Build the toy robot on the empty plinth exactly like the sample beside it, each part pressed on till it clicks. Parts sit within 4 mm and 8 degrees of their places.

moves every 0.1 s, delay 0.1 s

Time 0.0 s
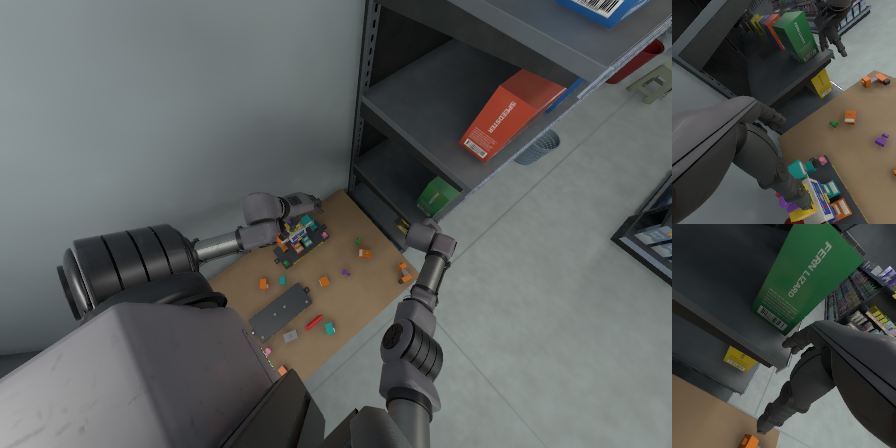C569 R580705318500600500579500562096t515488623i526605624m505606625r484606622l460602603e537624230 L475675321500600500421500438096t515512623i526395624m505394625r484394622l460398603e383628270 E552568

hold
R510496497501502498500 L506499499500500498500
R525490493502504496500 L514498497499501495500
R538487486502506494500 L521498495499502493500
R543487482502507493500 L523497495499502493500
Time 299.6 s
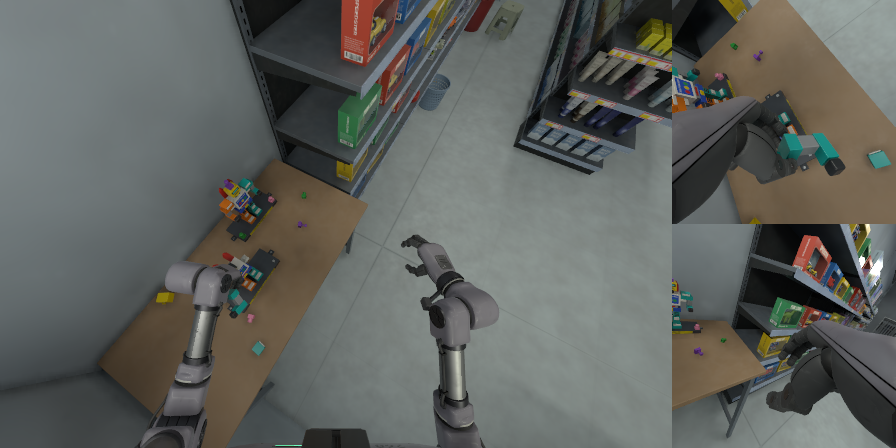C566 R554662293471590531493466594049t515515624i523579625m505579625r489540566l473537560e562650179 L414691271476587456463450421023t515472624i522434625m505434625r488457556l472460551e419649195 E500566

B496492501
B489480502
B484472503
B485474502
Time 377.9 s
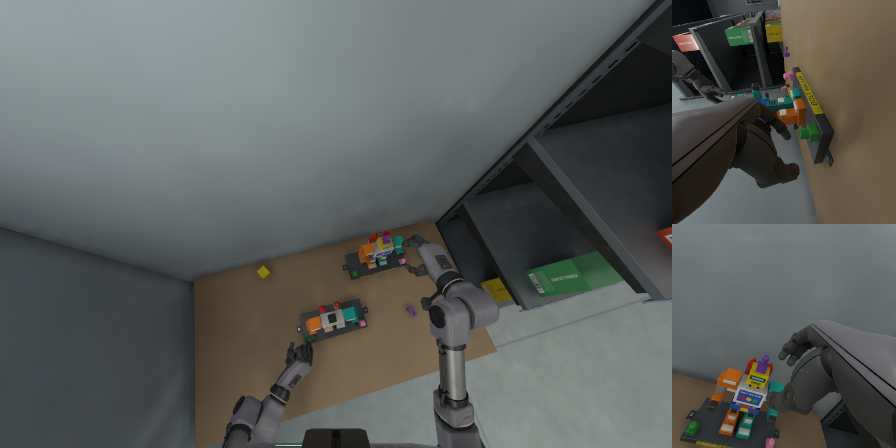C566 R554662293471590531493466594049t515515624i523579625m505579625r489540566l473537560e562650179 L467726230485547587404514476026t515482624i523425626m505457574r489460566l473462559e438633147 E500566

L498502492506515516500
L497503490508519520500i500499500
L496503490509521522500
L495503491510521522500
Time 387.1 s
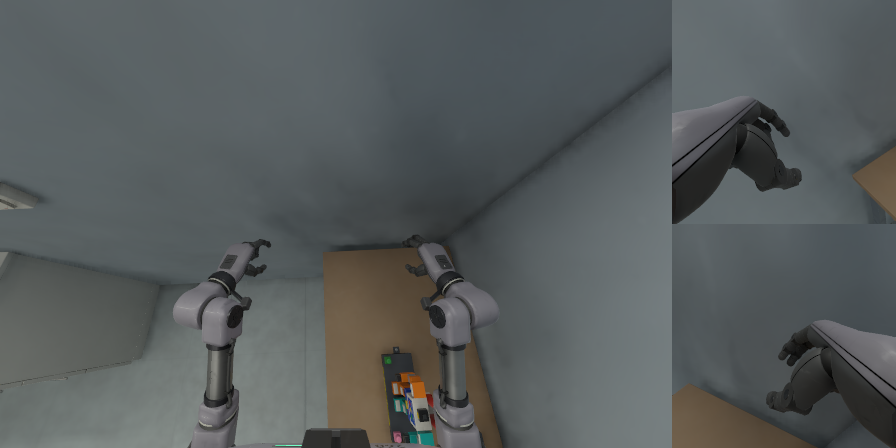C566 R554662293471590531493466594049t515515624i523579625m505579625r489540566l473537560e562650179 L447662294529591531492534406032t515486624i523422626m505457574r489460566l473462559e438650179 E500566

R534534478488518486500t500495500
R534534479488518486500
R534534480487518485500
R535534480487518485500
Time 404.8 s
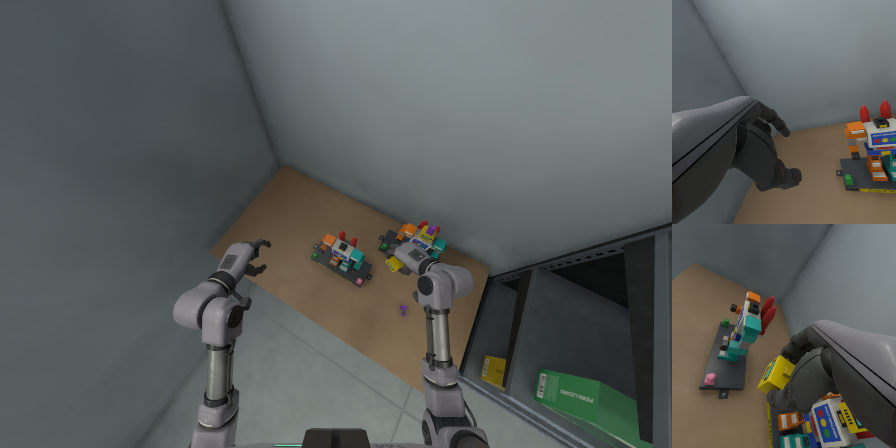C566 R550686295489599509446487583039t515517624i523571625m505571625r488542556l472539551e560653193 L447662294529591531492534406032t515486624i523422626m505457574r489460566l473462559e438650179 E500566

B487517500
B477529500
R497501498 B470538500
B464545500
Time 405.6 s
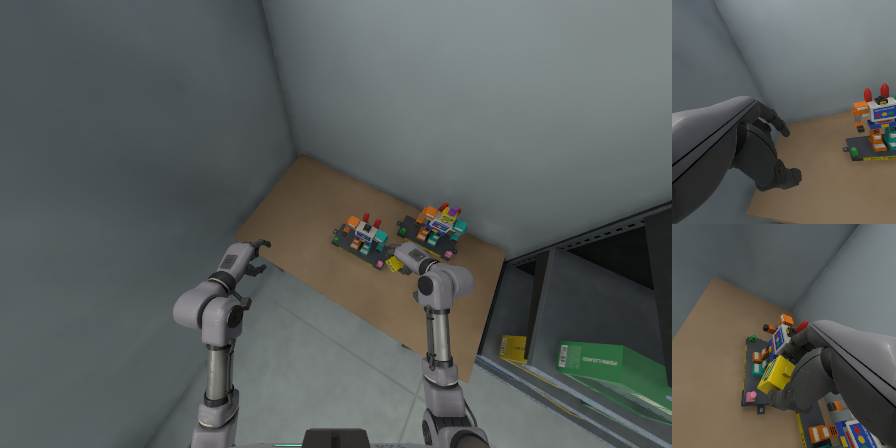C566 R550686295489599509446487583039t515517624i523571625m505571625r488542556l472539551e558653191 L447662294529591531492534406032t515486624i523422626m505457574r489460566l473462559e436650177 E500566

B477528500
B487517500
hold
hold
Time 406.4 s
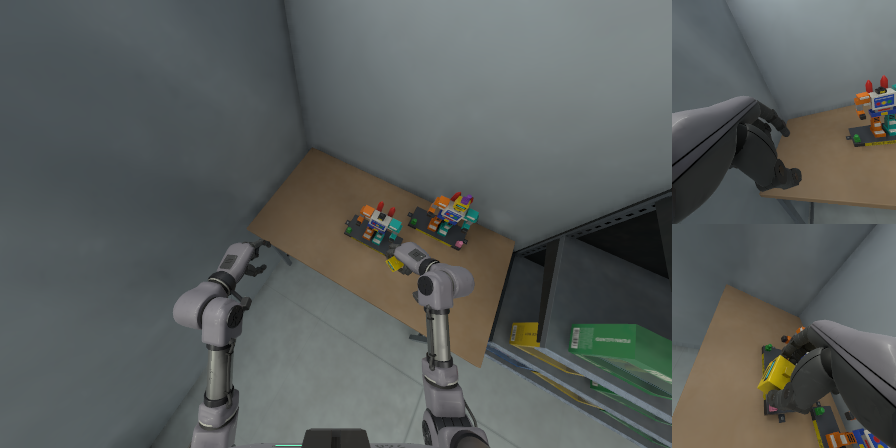C566 R550686295489599509446487583039t515517624i523571625m505571625r488542556l472539551e560653193 L447662294529591531492534406032t515486624i523422626m505457574r489460566l473462559e438650179 E500566

R497495521499494498500
R494490542499488497500
R492485557499485496500
R493486554498486496500
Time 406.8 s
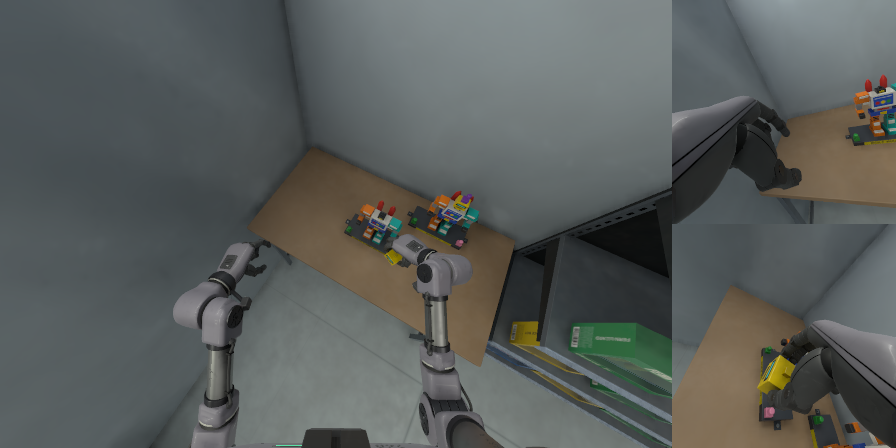C566 R549684303491599507439489578039t515517624i523571625m505571625r488542556l472539551e559653204 L447662294529591531492534406032t515486624i523422626m505457574r489460566l473462559e438650179 E500566

R492486552498486496500
R492486552498486496500
R492487553498485496500
R493490550499486496500
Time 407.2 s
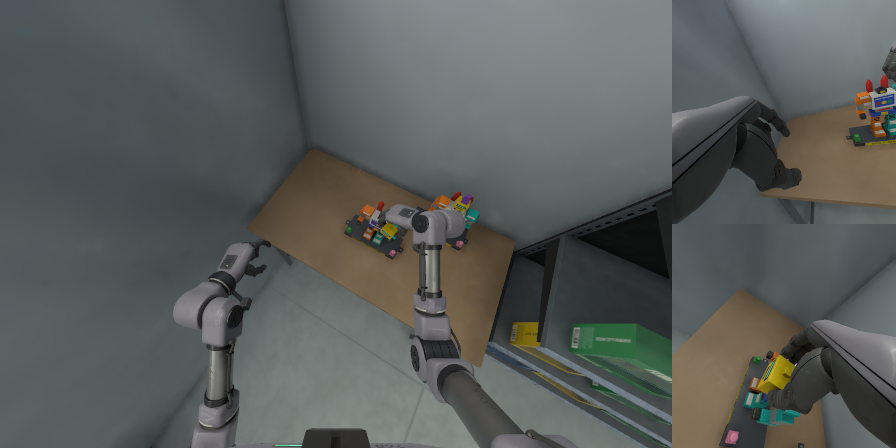C566 R546678328496600502422496562039t515517624i523571625m505571625r488542556l472539551e556645240 L447662294529591531492534406032t515486624i523422626m505457574r489460566l473462559e438650179 E500566

R495499536500490497500
R497510519500495498500
R499514506500498499500m500491497r500501500l500501499
R500511502
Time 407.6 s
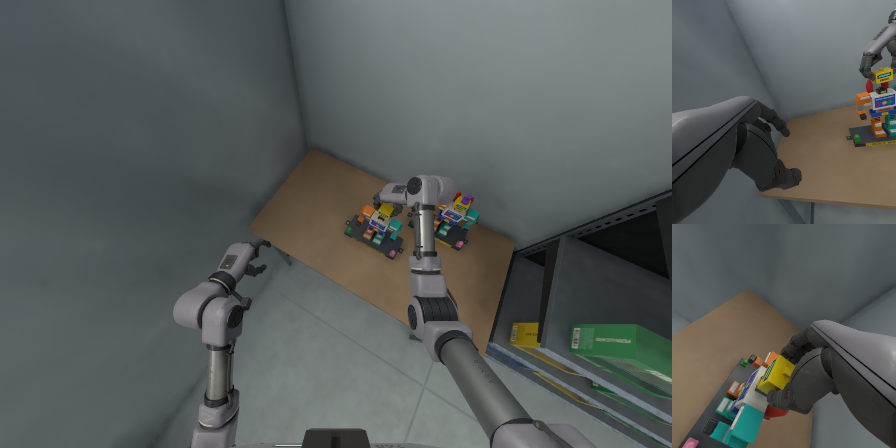C566 R544679341500600500414500552039t515517624i523571625m505571625r488542556l472539551e555638252 L447662294529591531492534406032t515486624i523422626m505457574r489460566l473462559e438650179 E500566

R500505501
hold
hold
hold
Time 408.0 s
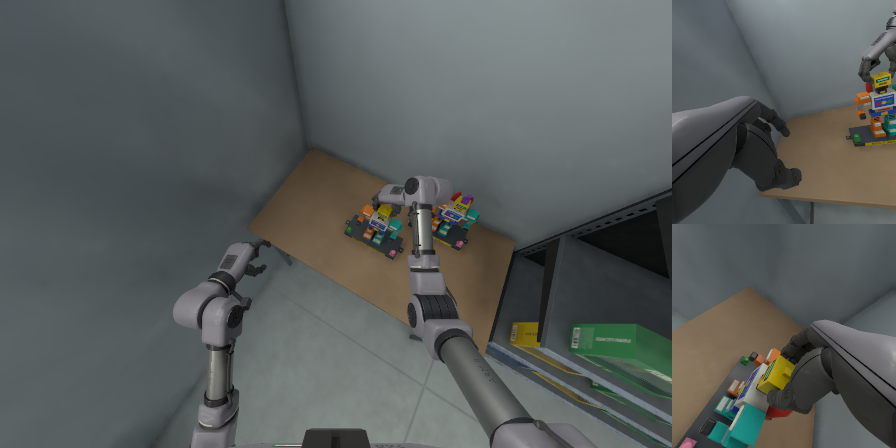C566 R544681341500600501414499552039t515517624i523571625m505571625r488543556l472540550e555638252 L447662294529591531492534406032t515486624i523422626m505457574r489460566l473462559e438650179 E500566

hold
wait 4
R500502501498498501500
R500504501497497501500
R501504501
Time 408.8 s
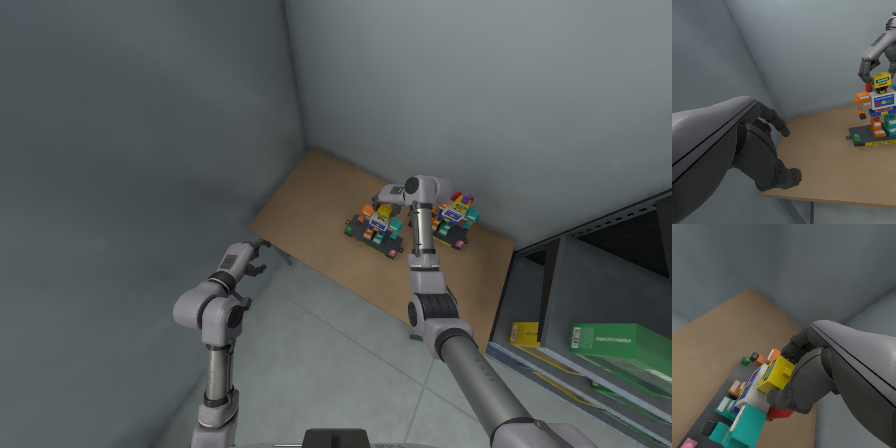C566 R544681341499600499413500550039t515517624i523571625m505571625r488543556l472540550e556637253 L447662294529591531492534406032t515486624i523422626m505457574r489460566l473462559e438650179 E500566

R500504500
R500504500500499500500
R500503500
R500503500
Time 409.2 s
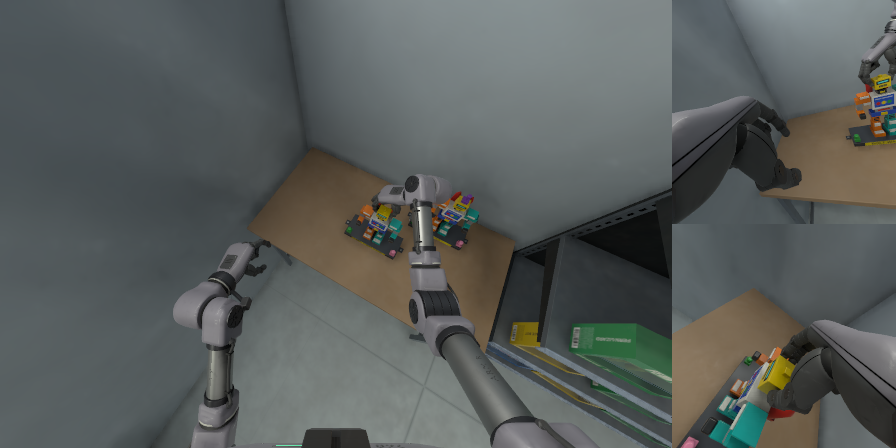C566 R544683341499600498413500549039t515517624i523571625m505571625r488543556l472540550e556636254 L447662294529591531492534406032t515486624i523422626m505457574r489460566l473462559e438650179 E500566

R500504500
R500504500
hold
hold
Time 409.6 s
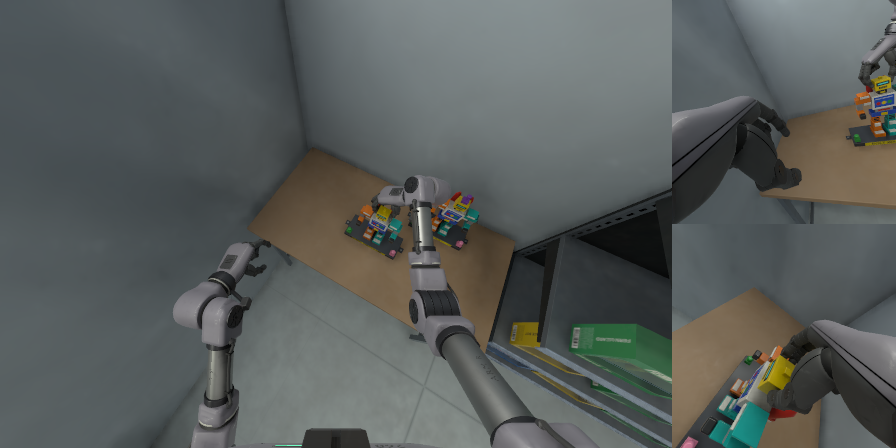C566 R544684341499600499413500549039t515517624i523571625m505571625r488543556l472540550e556636254 L447662294529591531492534406032t515486624i523422626m505457574r489460566l473462559e438650179 E500566

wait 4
Rt501508499i500497499m500495498
R500501500t500499500i500499500m500499500
Ri500501500m500501500
hold
Rt500500499i500501500m500501500
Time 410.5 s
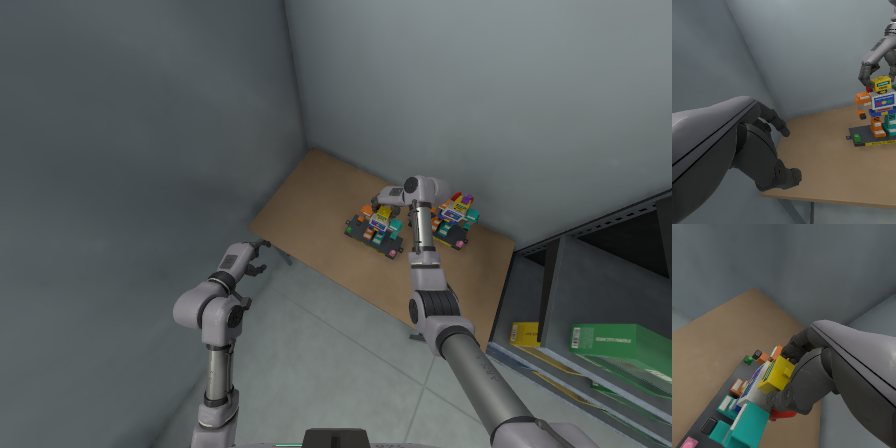C566 R544684341499600499413500549042t515515624i523573626m505572625r488543556l472540550e556636254 L447662294529591531492534406032t515486624i523422626m505457574r489460566l473462559e438650179 E500566

Rt500499500i500501500m500501500
Rt500495500i501505500m500505500
Ri501507500m500508500r500498505l500499504
Rt500498500m500506500r500497506l500499505
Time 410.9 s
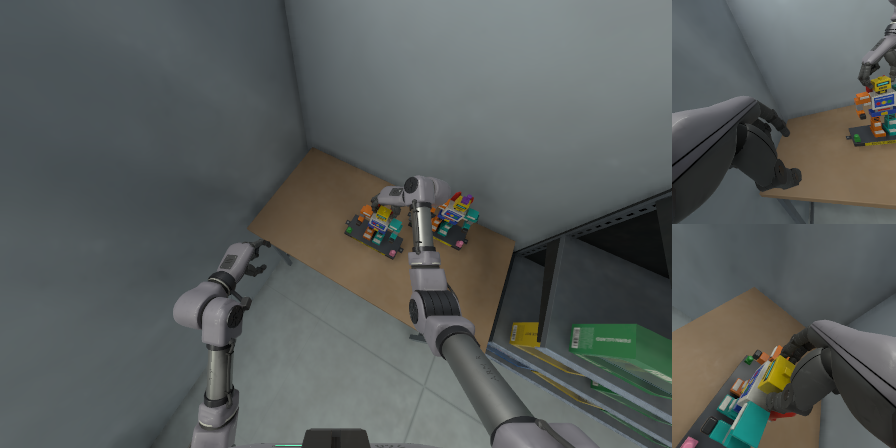C566 R544684341499600498413500549051t515511624i523577626m505577626r488542557l472540551e556636254 L447662294529591531492534406032t515486624i523422626m505457574r489460566l473462559e438650179 E500566

Rt500502500r500498507l500499505
R500494500t500500501i500503500m500503500r500499505l500499504
R500483499t500500501r500500504l500499504
R505476495t500499500l500499503
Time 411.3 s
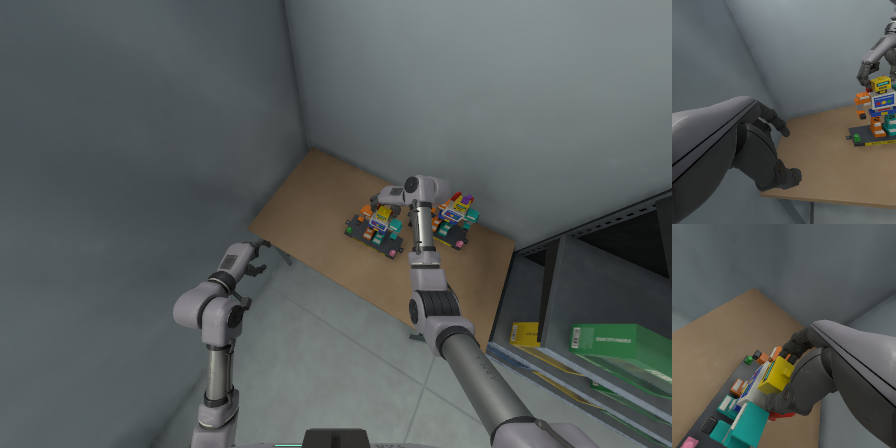C566 R545682341499600499413500549055t515511625i524582626m505582626r489540565l473538558e556637254 L447662294529591531492534406032t515486624i523422626m505457574r489460566l473462559e438650179 E500566

R513476488l500499502
R518483484
R518490484
R511496489
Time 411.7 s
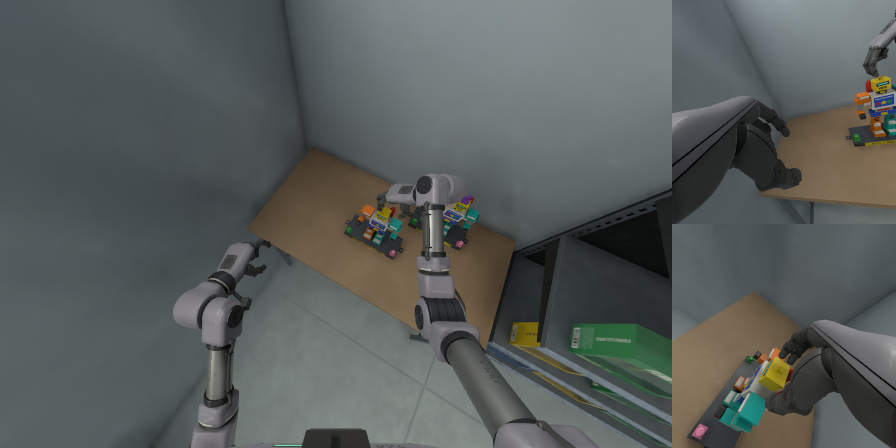C566 R550674335499600499413500549056t515511624i524582626m505582626r489540566l473538559e561639249 L447662294529591531492534406032t515486624i523422626m505457574r489460566l473462559e438650179 E500566

hold
R501500499
hold
hold
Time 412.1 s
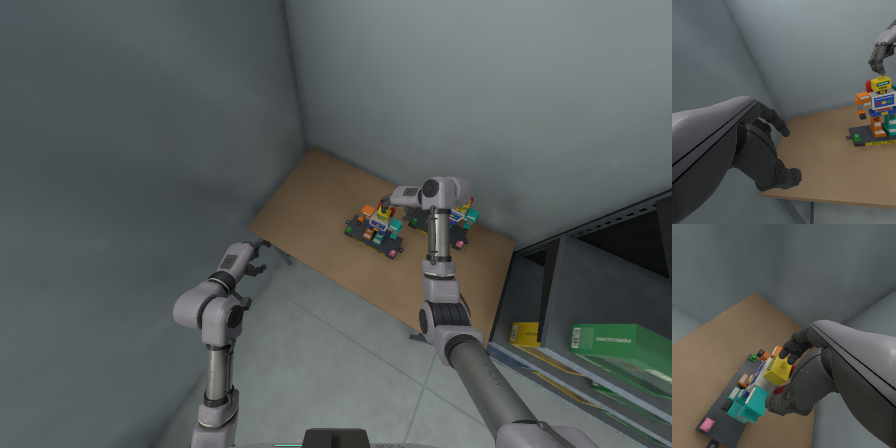C566 R552674334499600499413500549056t515511624i524582626m505582626r489540566l473538560e562640248 L447662294529591531492534406032t515486624i523422626m505457574r489460566l473462559e438650179 E500566

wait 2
R500504501
R500508501
R500510499499500500500
R500510498
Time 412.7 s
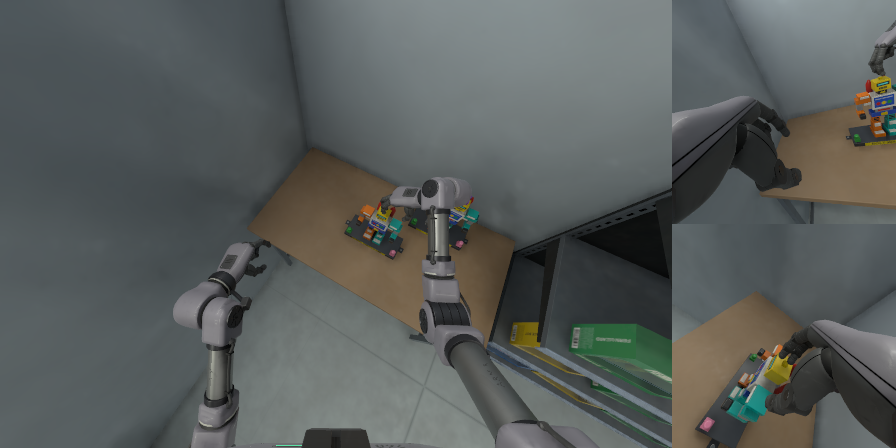C566 R552675334499600498413500549056t515511624i524582626m505582626r489540566l473538560e562640248 L447662294529591531492534406032t515486624i523422626m505457574r489460566l473462559e438650179 E500566

R499511498498500499500
R500513496497500498500
R500517494496500497500
R501520492495500497500m500504503
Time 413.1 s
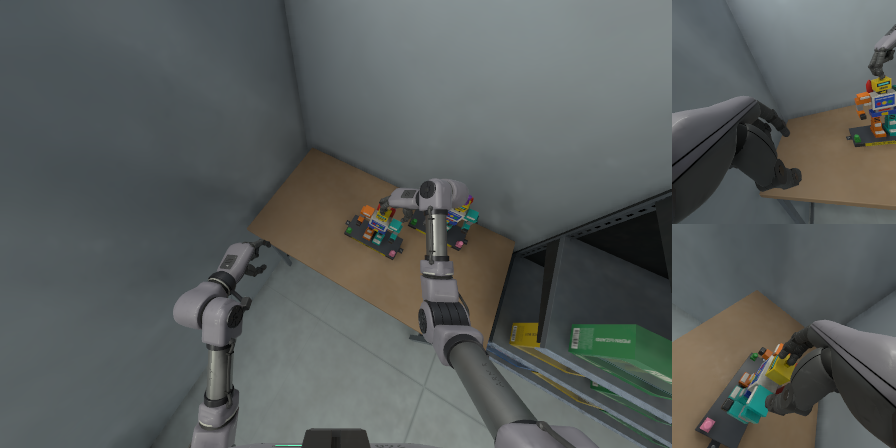C566 R551677335499600498413500549055t515511624i524582626m505579623r489540566l473538560e562640248 L447662294529591531492534406032t515486624i523422626m505457574r489460566l473462559e438650179 E500566

R501521491494500497500m500506505
R502522490m500508506
R502523489m500510508
Rm500512509
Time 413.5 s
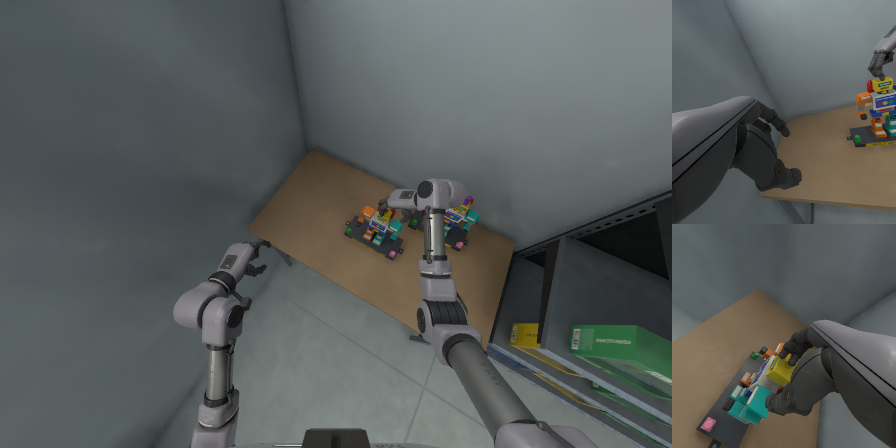C566 R551679335500600497413501548053t515511624i524582626m505576620r489540566l473538560e561640248 L447662294529590531492535407032t515486624i523422626m505457574r489460566l473462559e438650179 E500566

R503515490496501498500m500514510
R503507493497501499500m500515510
R503501495499500500500m500515508
R501497498500500500500
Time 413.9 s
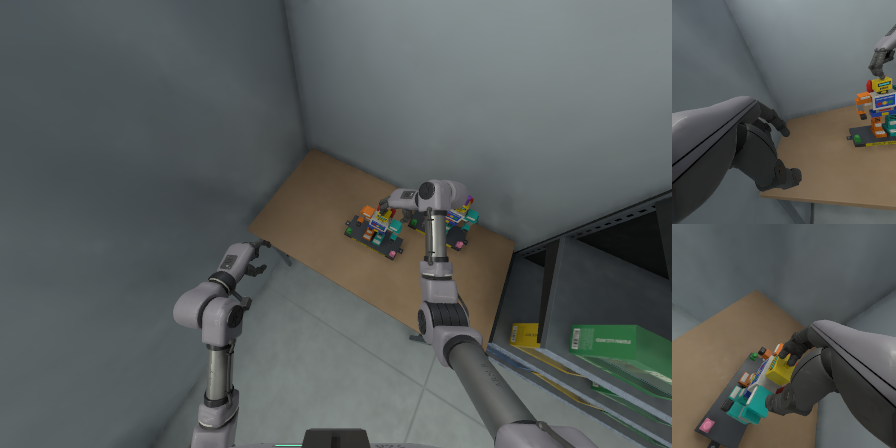C566 R552677334499600499413500549055t515511624i524582626m505581626r489540566l473538560e562640247 L447662294529591531492534406032t515486624i523422626m505457574r489460566l473462559e438650179 E500566

R500494499
R499492500m500506501
R500492501m500496498
Rm500492496
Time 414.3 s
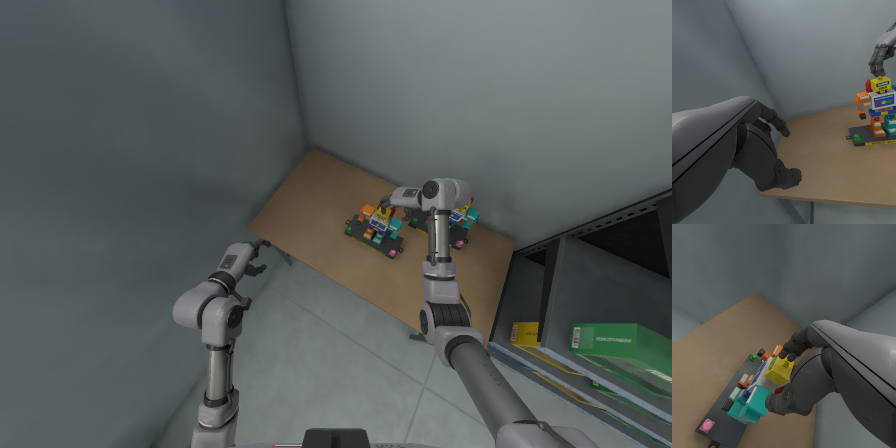C566 R552674334499600499413499549060t515511624i524582626m505591629r489540566l473538560e562640248 L447662294529591531492534406032t515486624i523422626m505457574r489460566l473462559e438650179 E500566

hold
hold
Rm500499499
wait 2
Ri500501500m500499500
Rt500495501i501507501m500489497
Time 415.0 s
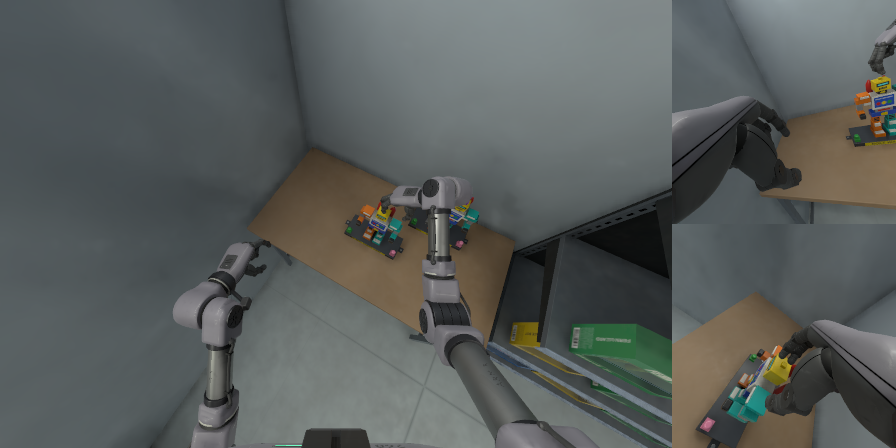C566 R552674334499600498413500549056t515511624i524582626m505582625r489540566l473538560e562640248 L447662294529591531492534406032t515486624i523422626m505457574r489460566l473462559e438650179 E500566

Rt500487501i501515501m500474482
Rt500481499i502519499m500467464
Rt500483498i501514498m500475461
Rm500488473
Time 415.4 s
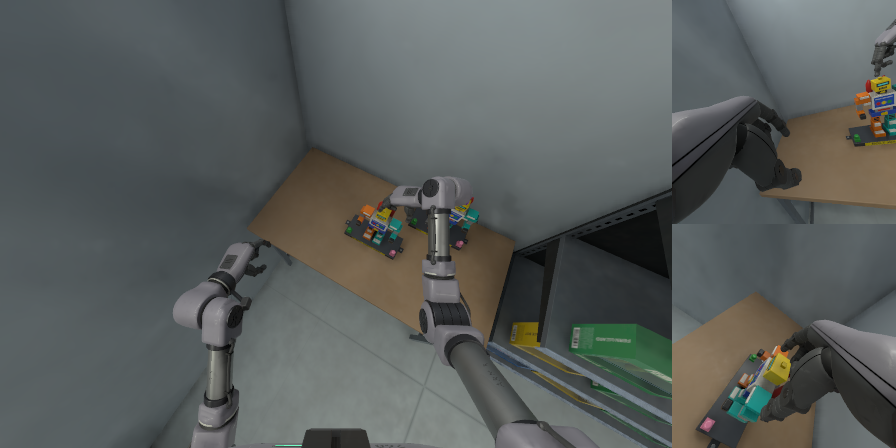C566 R552674334499600498413500549067t515493624i526602625m505547590r489540566l473538560e562640248 L447662294529591531492534406032t515486624i523422626m505457574r489460566l473462559e438650179 E500566

Ri500503499
Rm500499493
Rm500500495
R505502496502499500500t500506501i499494501
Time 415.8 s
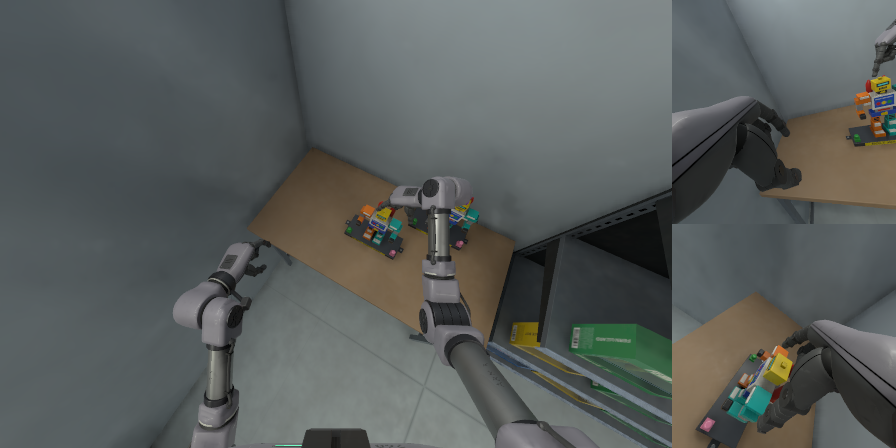C566 R552674334499600498413500549071t515488623i526605624m505543575r489540566l473538560e562640248 L447662294529591531492534406032t515486624i523422626m505457574r489460566l473462559e438650179 E500566

R520507485506499499500t500510501i499491501
R535513474509499497500t500512501i499489501
R542520468510498497500t500511500i499490500
R540524470511498498500t500511500i499490500
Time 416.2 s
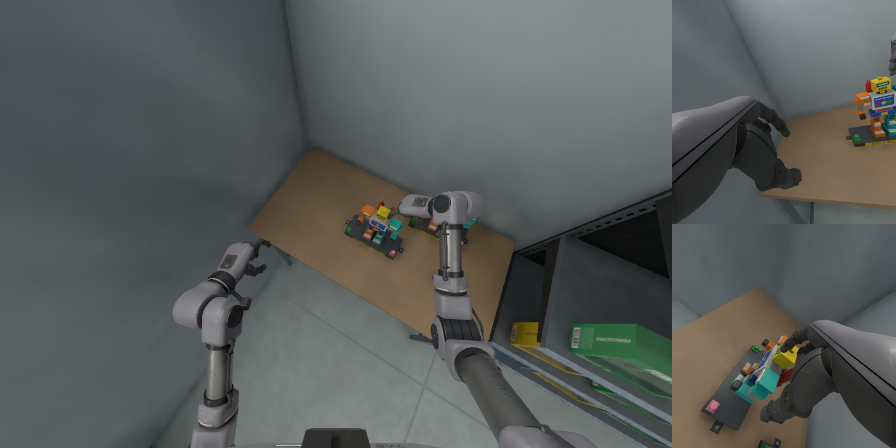C566 R564678326502600509412497547051t515501624i525592626m505543574r489540566l473538560e573645235 L447662294529591531492534406032t515486624i523422626m505457574r489460566l473462559e438650179 E500566

R538527471511498498500t500511500i499489500
R538530471510498497500t500511500i499489500
R537532472510498497500t500511500i499489500
R536533474510498498500i499492499
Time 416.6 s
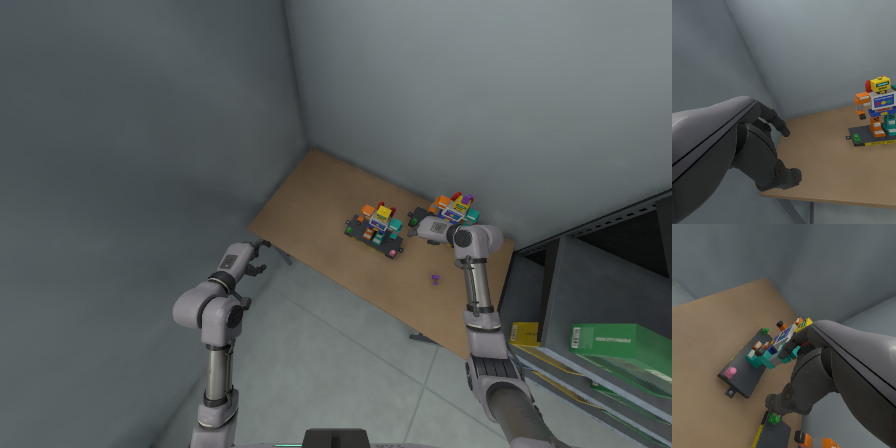C566 R579690314505597524410494544031t515515624i523578626m505543574r489540566l473538560e590645215 L447662294529591531492534406032t515486624i523422626m505457574r489460566l473462559e438650179 E500566

R535535474509498498500t500496500i500499500
R534536475509498498500t500497500i500499500
R532537476509499498500t500501500i500499500
R531538476509499497500t500505500i500498500
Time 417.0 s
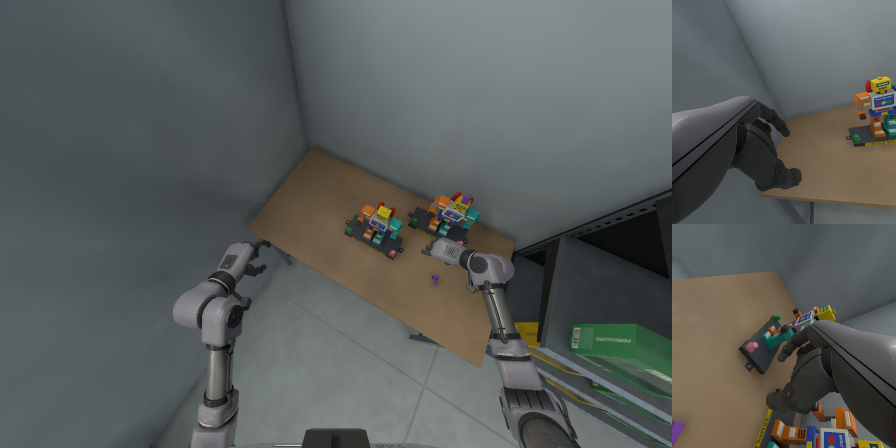C566 R592703305507593535409491541030t515514624i523575625m505543574r489540566l473538560e599642205 L447662294529591531492534406032t515486624i523422626m505457574r489460566l473462559e438650179 E500566

R530540477508499497500t501514498i499487498m500500499l500500499
R529540479507498498500t500501500i500501500m500501500l500500501
R525540482507499498500t500499500i500502500m500500501l500500501
R518535487505499498500m500500501l500500501
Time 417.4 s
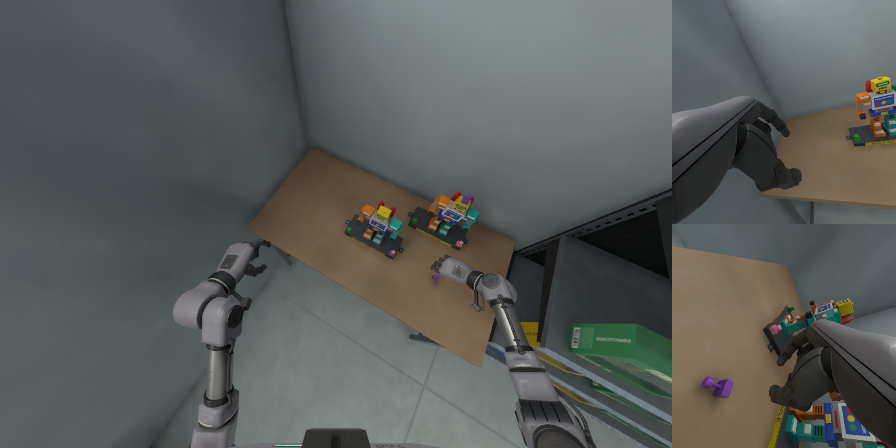C566 R606722296510588547408490538022t515521624i523572625m505544574r489540566l473537560e604639200 L447662294529591531492534406032t515486624i523422626m505457574r489460566l473462559e438650179 E500566

R508527493503499499500
R503517498l500500499
hold
hold
